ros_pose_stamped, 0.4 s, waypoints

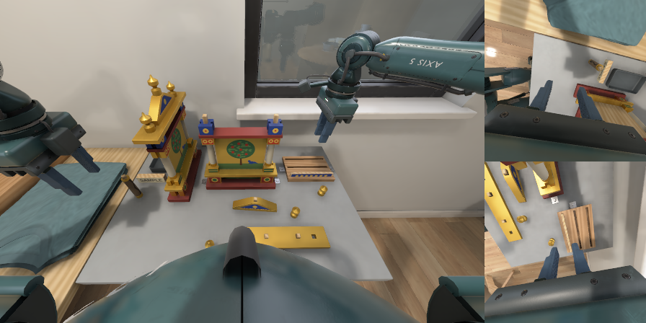R 499 -233 206, 0 1 -100, 100 0 0, 26. L 317 328 231, 0 0 -100, 100 1 0, 48. Base. Head 0 46. Camera 110 0 492, 70 0 -72, 0 -100 0
right_pose: {position: {x: 0.4986, y: -0.2332, z: 0.2056}, orientation: {x: -0.705, y: -0.709, z: -0.002, w: 0.002}}
right_gripper: {position: 0.0264}
left_pose: {position: {x: 0.3172, y: 0.3277, z: 0.2305}, orientation: {x: -0.702, y: -0.712, z: 0.002, w: 0.000}}
left_gripper: {position: 0.0484}
base: {forward: 0.0000, left: 0.0000, turn_left: 0.000}
head: {pan: -0.001, tilt: 0.798}

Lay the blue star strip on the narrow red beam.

right_pose: {position: {x: 0.4999, y: -0.2332, z: 0.0408}, orientation: {x: -0.706, y: -0.708, z: -0.002, w: 0.002}}
left_pose: {position: {x: 0.3175, y: 0.3278, z: 0.2306}, orientation: {x: -0.702, y: -0.712, z: 0.002, w: 0.000}}
base: {forward: -0.0001, left: 0.0000, turn_left: 0.000}
